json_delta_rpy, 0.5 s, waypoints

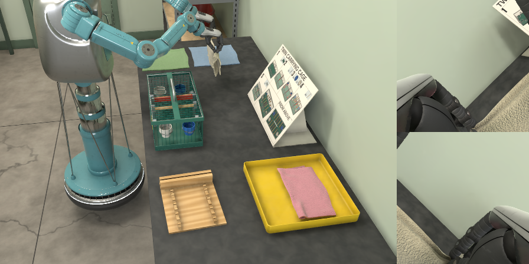R 654 -85 1013, 24 1 -97, 97 6 24, 0, tips 16 37 124, 22 51 126, 4 46 124. L 653 93 1013, 24 -1 -97, -97 5 -24, 0, tips 16 -35 125, 22 -51 126, 3 -49 126. Base. Camera 296 -1829 1855, 12 79 -60, 99 -15 -1

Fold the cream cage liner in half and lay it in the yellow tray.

{"right": {"position": {"x": 0.0, "y": -0.1, "z": 0.2}, "thumb": {"thumb_x": 4.1, "thumb_y": 35.3, "thumb_z": -17.9}, "index": {"index_x": -3.7, "index_y": -23.9, "index_z": -13.0}, "middle": {"middle_x": 1.8, "middle_y": -9.4, "middle_z": -5.8}}, "left": {"position": {"x": 0.0, "y": -0.2, "z": 0.1}, "rotation": {"roll": 0.0, "pitch": -0.1, "yaw": 0.0}, "thumb": {"thumb_x": 4.0, "thumb_y": -37.3, "thumb_z": -18.3}, "index": {"index_x": -3.7, "index_y": 26.2, "index_z": -14.0}, "middle": {"middle_x": 2.6, "middle_y": 12.4, "middle_z": -7.8}}, "base": {"forward": 0.0, "left": -0.1, "turn_left": 0.0}}
